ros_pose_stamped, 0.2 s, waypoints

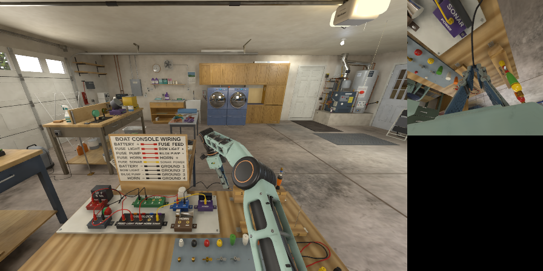R 655 26 174, -11 -35 -93, 95 -31 1, 10. Base. Camera 13 136 681, 94 1 -34, 1 -100 0
pose: {position: {x: 0.6545, y: 0.0261, z: 0.1739}, orientation: {x: 0.796, y: 0.576, z: -0.150, w: 0.112}}
gripper: {position: 0.0105}
base: {forward: 0.0000, left: 0.0000, turn_left: 0.000}

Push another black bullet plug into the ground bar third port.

pose: {position: {x: 0.6454, y: 0.0450, z: 0.2199}, orientation: {x: 0.835, y: 0.535, z: -0.106, w: 0.070}}
gripper: {position: 0.0004}
